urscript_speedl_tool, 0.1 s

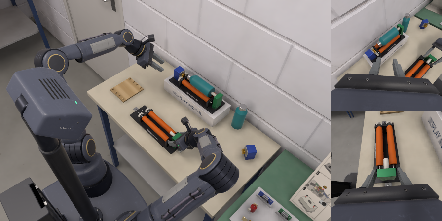R 57 1117 733, -46 74 49, 73 0 68, 60. L -15 901 989, 69 72 8, -6 16 -99, 34. Base. Camera 1176, 1 78 63, 100 -1 0

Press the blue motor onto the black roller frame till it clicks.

speedl(in_tool([0.023, 0.005, -0.047, 0.00, 0.00, 0.00]), a=5) # right
rq_move(117) # right
speedl(in_tool([0.000, 0.000, 0.000, 0.00, 0.00, 0.00]), a=5) # left
rq_move(176) # left
set_base([0.000, 0.000, 0.00])
